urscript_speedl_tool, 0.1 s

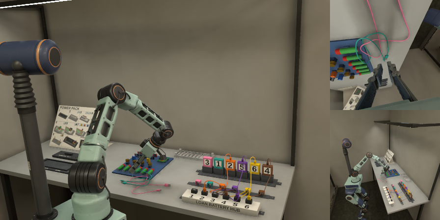R -202 707 1545, -63 76 17, -26 0 -96, 19. Base. Camera 1644, -2 26 97, 100 6 0

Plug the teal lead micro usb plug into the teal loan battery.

speedl(in_tool([-0.009, -0.017, 0.082, 0.01, -0.10, -0.01]), a=5)
rq_move(220)
set_base([0.000, 0.000, 0.00])
